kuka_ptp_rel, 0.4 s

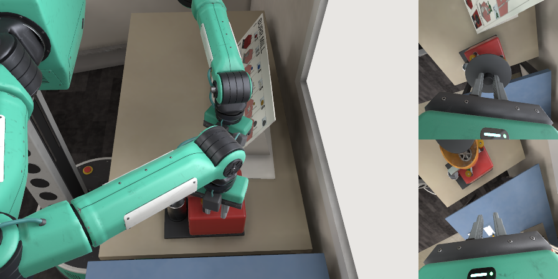R joints 102 79 -105 113 -90 86 -37, 488 -457 1121, 0 -1 -100, 94 -34 0, 24. L joints 80 -13 -93 67 -94 81 -43, 519 -242 1044, -6 -9 -99, 84 -55 0, 22. Torso joints 783. Base. Camera 457 -852 1887, 2 61 -79, 100 -3 0

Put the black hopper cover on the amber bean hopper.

R: PTP_REL {A1 -0.01, A2 0.05, A3 0.00, A4 -0.01, A5 0.00, A6 -0.02, A7 -0.06}
L: PTP_REL {A1 -0.51, A2 -1.62, A3 -0.47, A4 -0.95, A5 -0.36, A6 -0.41, A7 0.74}
L: GRIP(11.9)
